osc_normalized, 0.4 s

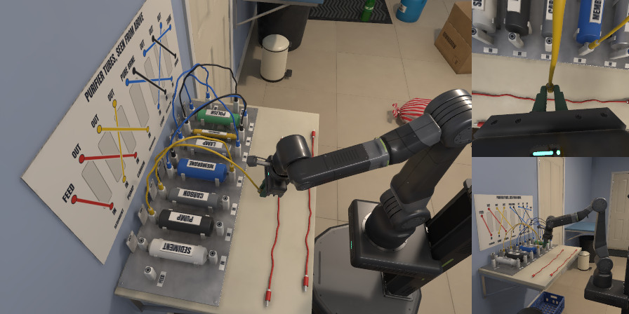R 524 68 134, 28 -3 -96, 17 -98 8, 14. Base. Camera 517 608 999, 11 -60 -79, -99 -17 0

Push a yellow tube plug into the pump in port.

[0.258, 0.459, 0.111, 0.096, -0.401, -0.130, 1.00, 0.000, 0.000, 0.000]
